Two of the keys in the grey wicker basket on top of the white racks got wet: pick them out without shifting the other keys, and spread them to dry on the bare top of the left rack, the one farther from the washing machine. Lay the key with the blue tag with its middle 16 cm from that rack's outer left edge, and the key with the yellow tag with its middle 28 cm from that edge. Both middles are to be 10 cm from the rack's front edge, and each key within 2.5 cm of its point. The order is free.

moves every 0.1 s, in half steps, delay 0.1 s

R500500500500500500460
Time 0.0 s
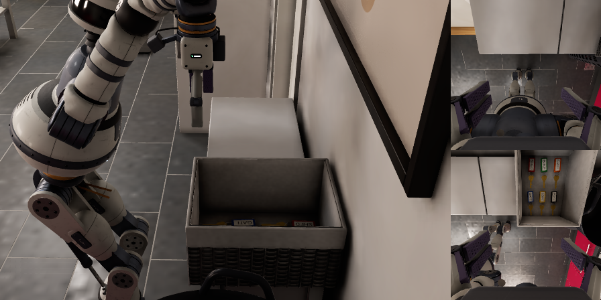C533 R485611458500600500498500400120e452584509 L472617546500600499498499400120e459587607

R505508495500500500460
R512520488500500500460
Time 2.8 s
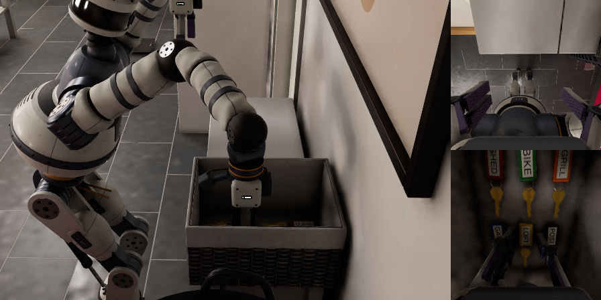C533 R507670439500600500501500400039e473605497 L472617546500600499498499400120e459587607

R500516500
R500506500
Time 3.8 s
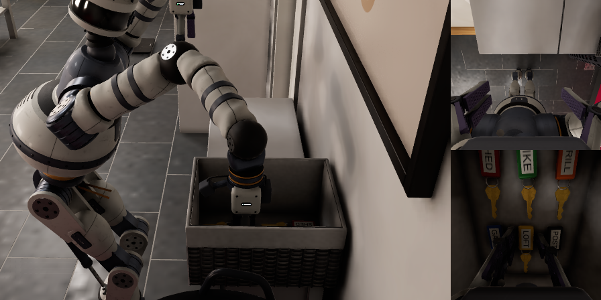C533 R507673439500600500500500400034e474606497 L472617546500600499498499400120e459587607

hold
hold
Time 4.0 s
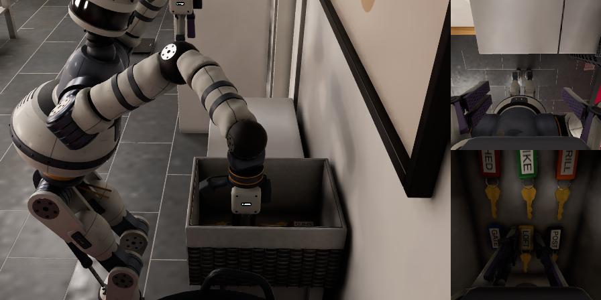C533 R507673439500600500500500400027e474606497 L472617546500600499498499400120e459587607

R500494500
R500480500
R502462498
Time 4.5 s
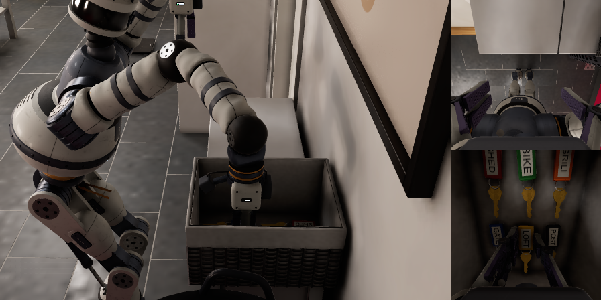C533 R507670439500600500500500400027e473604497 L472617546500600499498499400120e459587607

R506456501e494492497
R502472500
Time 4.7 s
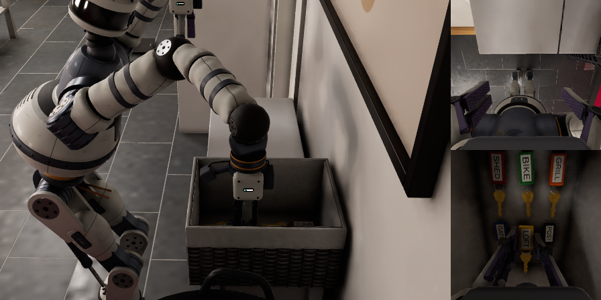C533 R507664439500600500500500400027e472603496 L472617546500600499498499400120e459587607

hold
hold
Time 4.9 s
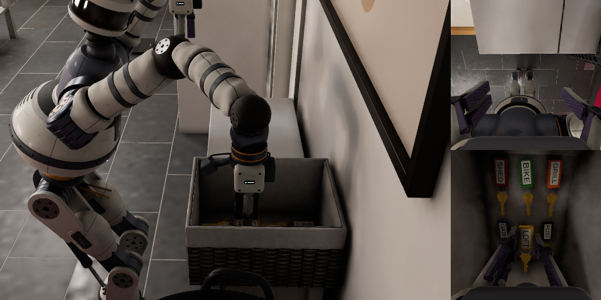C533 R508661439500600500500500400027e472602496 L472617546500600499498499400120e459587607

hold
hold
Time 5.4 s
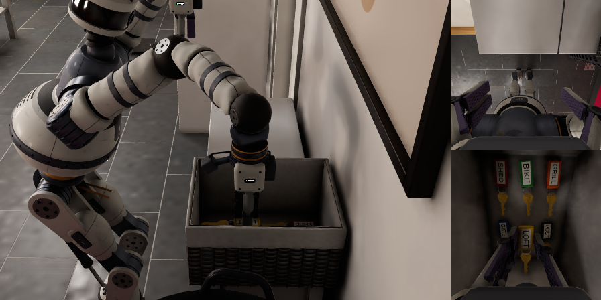C533 R508660439500600500500500400027e472602496 L472617547500600499498499400120e459587607

R505408519 L501500557
R508398534e482478501 L503498570
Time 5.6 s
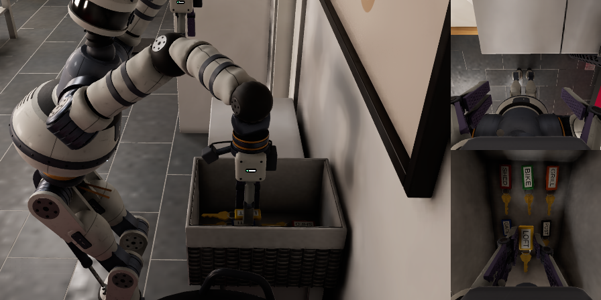C533 R508653440500600500500500400027e470600496 L472617550500600499498499400120e459587611

R510406553 L502498576e501510569
R515432582 L503500580e501514569
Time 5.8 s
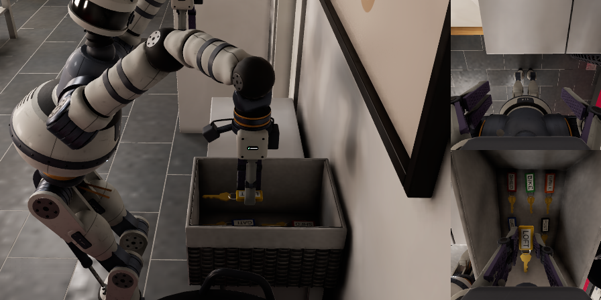C533 R509643443500600500500500400027e468598495 L472617557500600499498499400120e459587618

R519460603 L503500580e497514569
R521486614502502500500 L502500578e494514564
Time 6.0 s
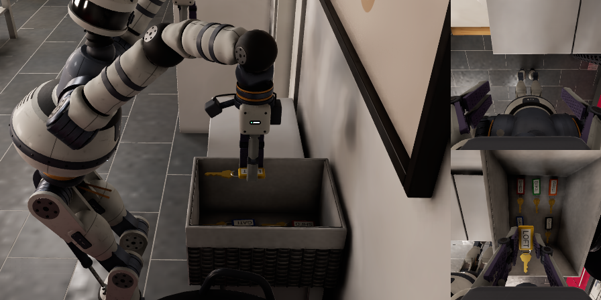C533 R510635450500600500500500400027e467596499 L473617565500600498498498400120e459588625

R522496618502504500500 L502498578e492516562
R524510619 L501500569
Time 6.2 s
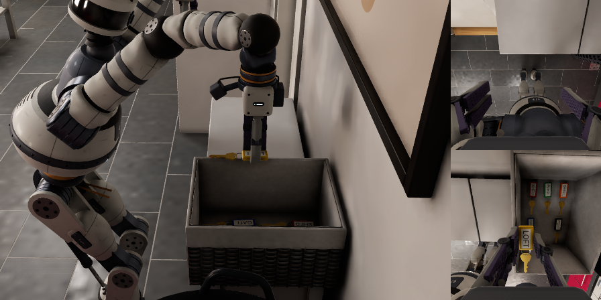C533 R512633461500600499500499400027e466595507 L473617573500600498498498400120e459590632

R525520617 L503500562
R526538609e487512567 L502500543
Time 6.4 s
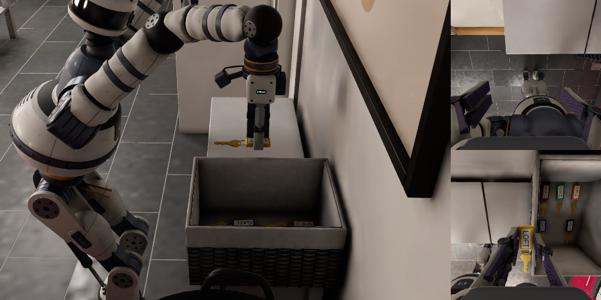C533 R514634473500600500498500400027e465596515 L473617580500600498498498400120e458592638

R527550603e473490546 L501498527
R526562601e465476526
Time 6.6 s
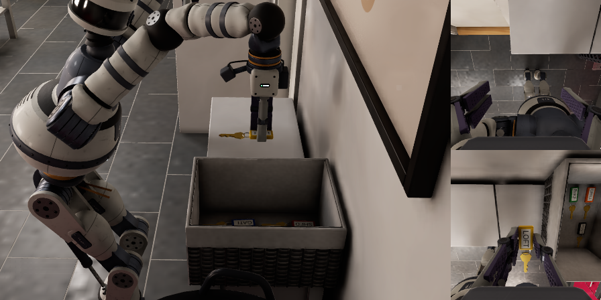C533 R517637483500600499498499400027e464597522 L473617585500600498498498400120e457593642

R524562598e465472514
R518568597e475482512 L500502500
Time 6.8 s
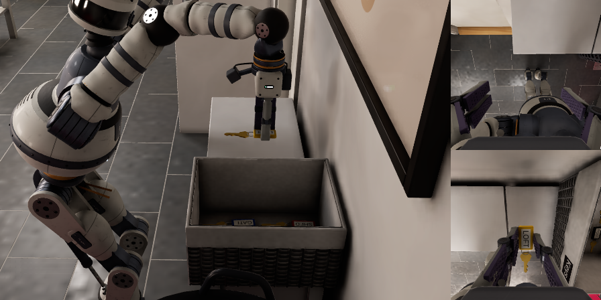C533 R520643493500600500498500400027e461595525 L473617586500600499498499400120e456593643

R514566596e480486510
R502568598e482488509
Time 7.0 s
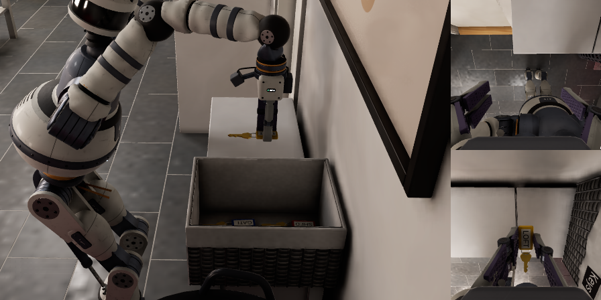C533 R522650503500600500498500400027e458593527 L473617586500600499498499400120e456593643

R494568597e484492509
R488564587e484492507
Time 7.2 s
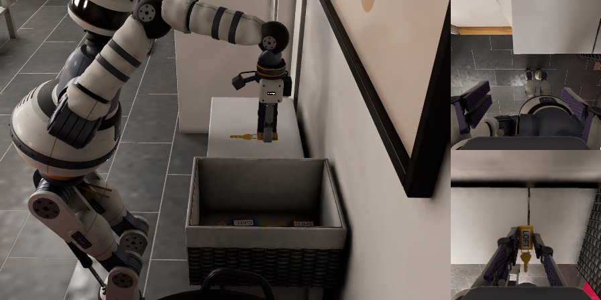C533 R522657513500600500498500400027e457592528 L473617586500600499498499400120e456593643

R484562574e491494506
R484558554e497498504
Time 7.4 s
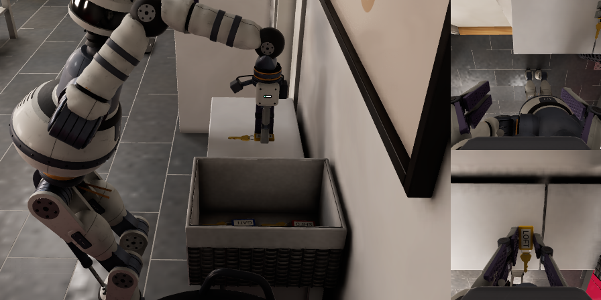C533 R521663521500600499498499400027e455592529 L473617586500600499498499400120e456593643

R487552534e502502500
R492538519e505504495
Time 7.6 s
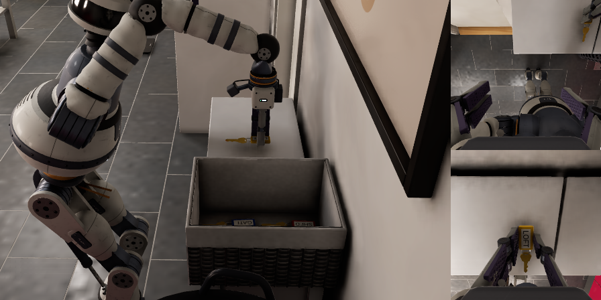C533 R519669528500600500498500400027e455592530 L473617586500600499498499400120e456593643

R497518507500500500512e503500493
R500506502e504496489
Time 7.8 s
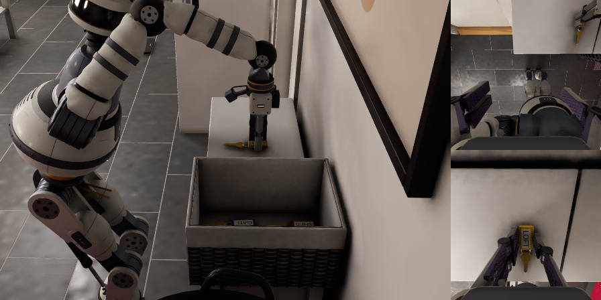C533 R519674530500600500498500400027e455592529 L473617586500600499498499400120e456593643

Re504496489
hold
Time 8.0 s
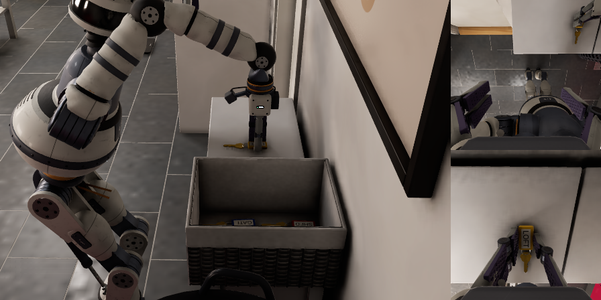C533 R518674530500600500498500400027e455592529 L473617586500600499498499400120e456593643

hold
hold
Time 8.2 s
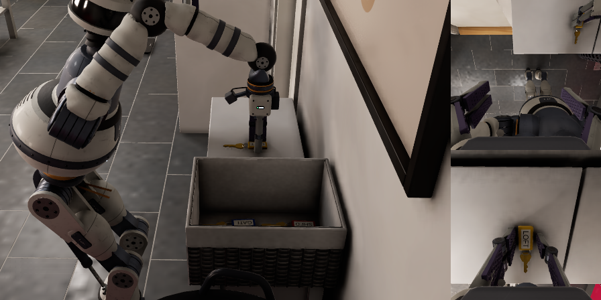C533 R519674530500600500498500400039e456592528 L473617586500600499498499400120e456593643

hold
hold
R496482497e499488475
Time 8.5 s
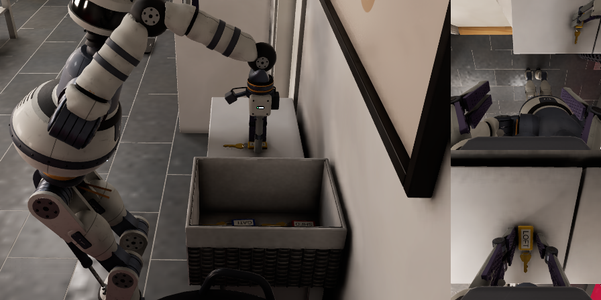C533 R519674530500600500498500400039e456592528 L473617586500600499498499400120e456593643

R494462489500500502500e506470405
R494438466e511466337
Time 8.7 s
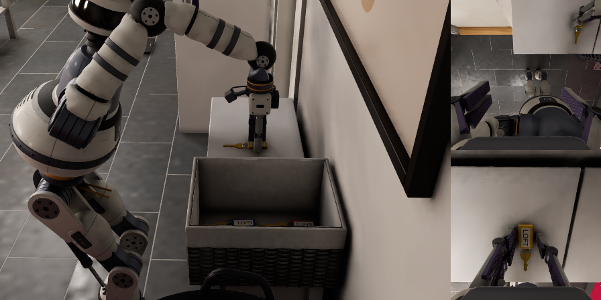C533 R518672530500600500498500400039e456591526 L473617586500600499498499400120e456593643

R497426442502500498500e506480320
R493426421e495498334
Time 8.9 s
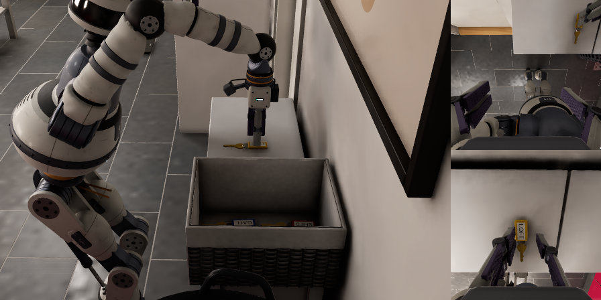C533 R517666526499600500498500400039e456587512 L473617586500600499498499400120e456593643

R486432412502502498500e487512355
R483434405502502500500e481520372
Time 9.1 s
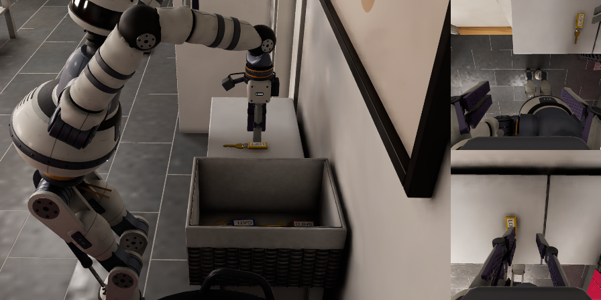C533 R516658518501600501498501400039e456586495 L473617586500600499498499400120e456593643

R483436405502500502500e481526395
R483434407e480526411
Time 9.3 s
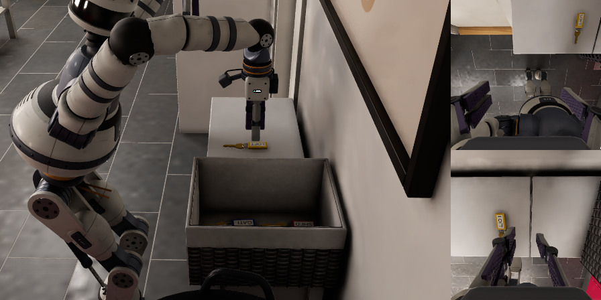C533 R515652509501600502497502400039e454588481 L473617586500600499498499400120e457593643

R481436407e482528425
R481440405502500502500e481526439
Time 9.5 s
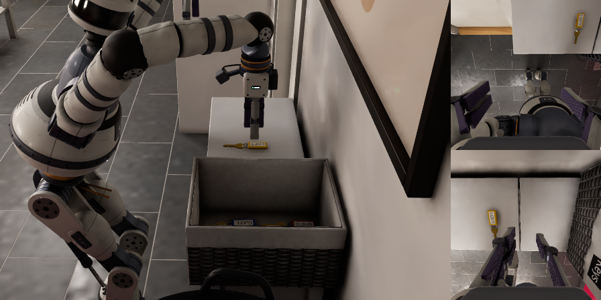C533 R513645500501600503498503400039e452591472 L473617586500600499498499400120e456593643

R482444403e483526450
R483452399e484524456
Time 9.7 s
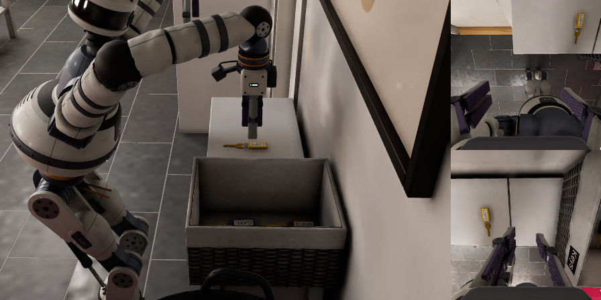C533 R512639490501600504497504400039e450593465 L473617586500600499498499400120e456593643

R483464395502500502500e487522461
R486478390e486522465
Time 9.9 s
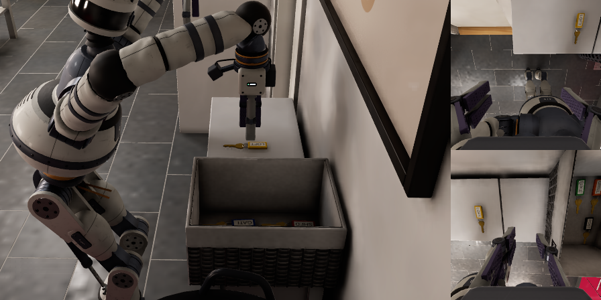C533 R510634480501600504497504400039e448596460 L473617586500600499498499400120e456593643

R487494388502498502500e488522469
R488516394502498502500e488526467
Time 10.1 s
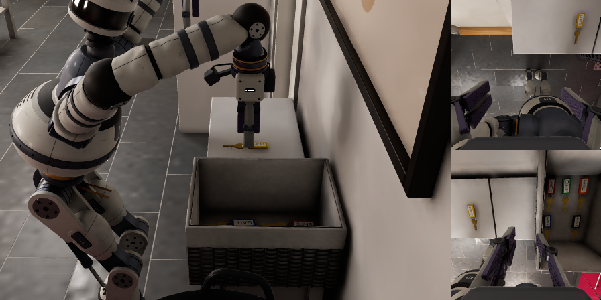C533 R509632469501600506497506400039e446598456 L473617586500600499498499400120e456593643

R488540402502498502500e487534463
R491572427500496502500
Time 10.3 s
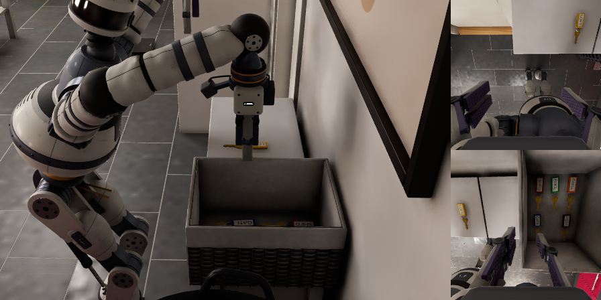C533 R508634458501600507497507400039e445601453 L473617586500600499498499400120e457593643

R496596458498492502500
R499606484498490502500
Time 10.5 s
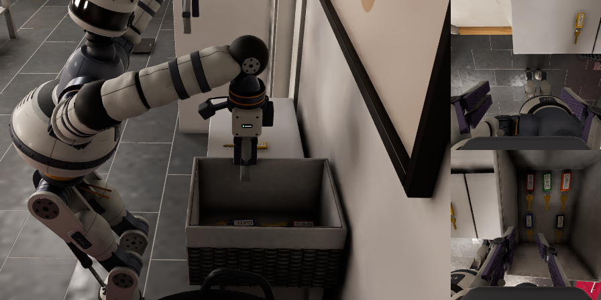C533 R507642452501600508499508400039e443605449 L473617586500600499498499400120e456593643

R499598496e491552464
R498576500500496500500e493546470
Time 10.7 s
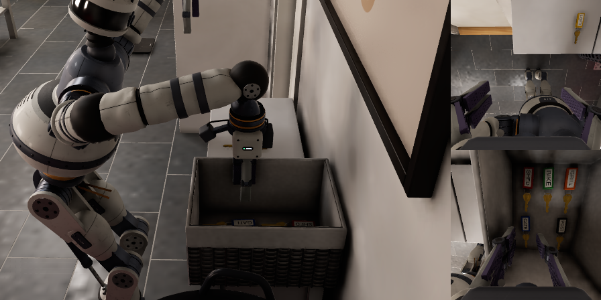C533 R507652450500600507502507400039e441609445 L473617586500600499498499400120e456593643

R498550500
R500522502500498500500
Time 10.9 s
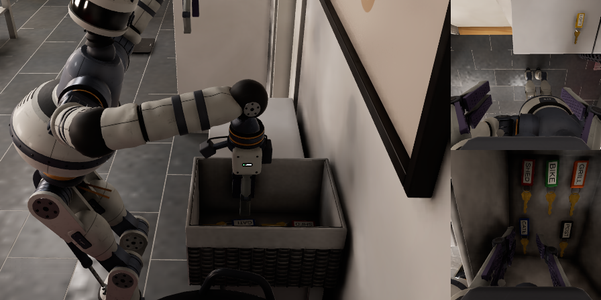C533 R507659450500600507503507400039e441614442 L473617586500600499498499400120e456593643

hold
hold
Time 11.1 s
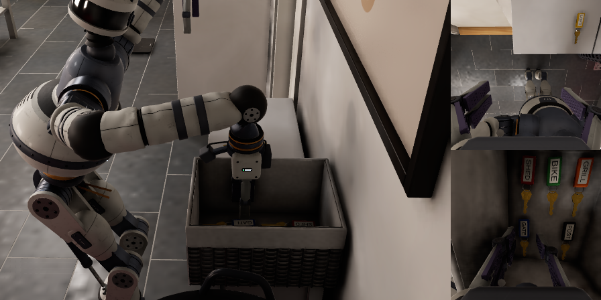C533 R507661451500600507503507400039e440615441 L473617586500600499498499400120e456593643

hold
R500500500
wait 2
R499522504e500516492
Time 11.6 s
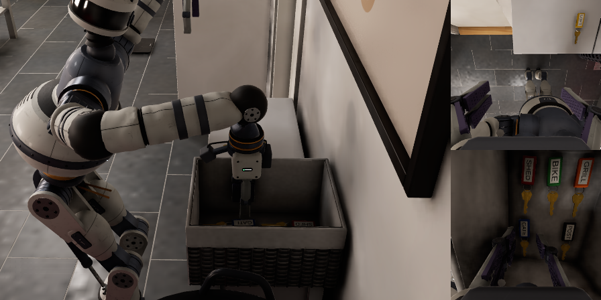C533 R507661451500600507503507400039e441615441 L473617586500600499498499400120e456593643

R500542510e498528487
R500556510e499532486
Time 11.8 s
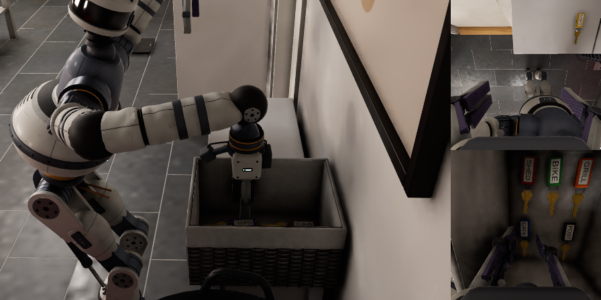C533 R507662451500600507503507400039e441616441 L473617586500600499498499400120e456593643

R501554506
R500538502
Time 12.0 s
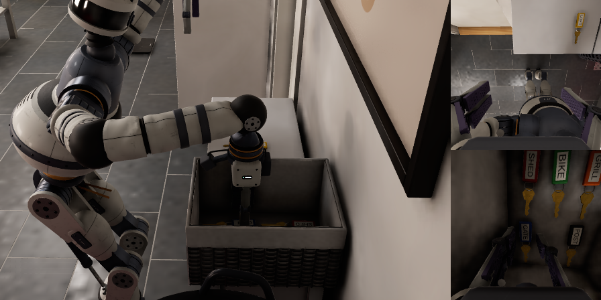C533 R507668452499600506503506400039e441619439 L473617586500600499498499400120e457593643

R500522500
hold
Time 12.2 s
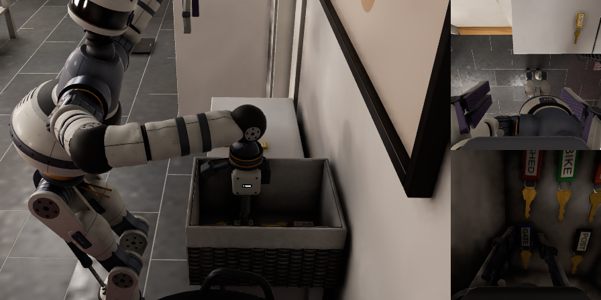C533 R507672452499600507503507400039e440621439 L473617586500600499498499400120e456593643

R500502500
hold
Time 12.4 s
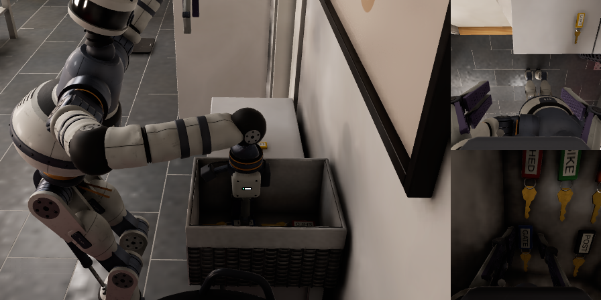C533 R507673452499600507503507400039e440621438 L473617586500600499498499400120e456593643

R500500500500500500461
hold
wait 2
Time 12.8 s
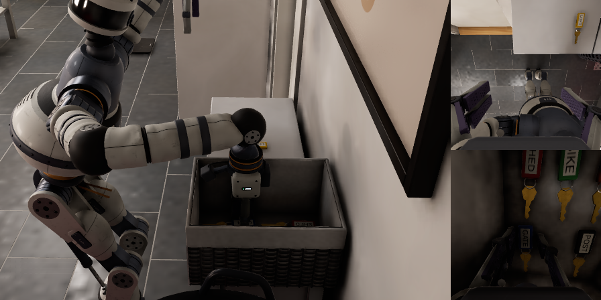C533 R507673452500600507503507400039e440621438 L473617586500600499498499400120e456593643

hold
hold
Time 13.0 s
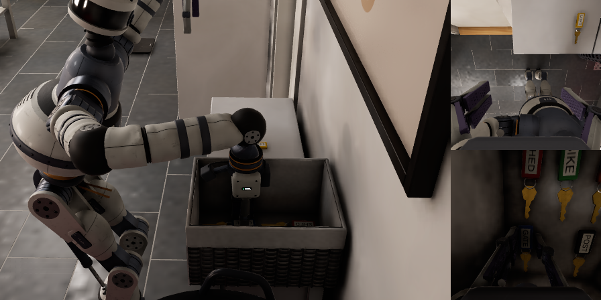C533 R507673452500600507503507400027e440621438 L473617586500600499498499400120e456593643

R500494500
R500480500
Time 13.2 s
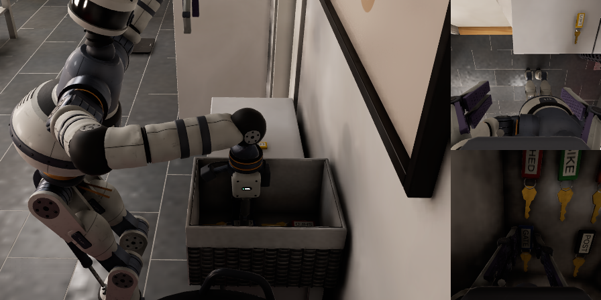C533 R507673452500600507503507400027e440621438 L473617586500600499498499400120e456593643

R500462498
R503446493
